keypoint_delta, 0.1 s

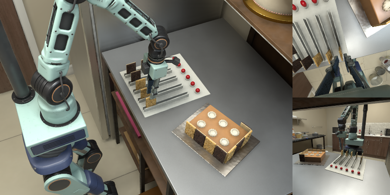R 28 1027 890, -7 100 -3, 41 0 -91, 22. Base. Camera 1140, 0 77 64, 100 -1 0

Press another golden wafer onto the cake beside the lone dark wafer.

R501516500498500501498500501 B500500500
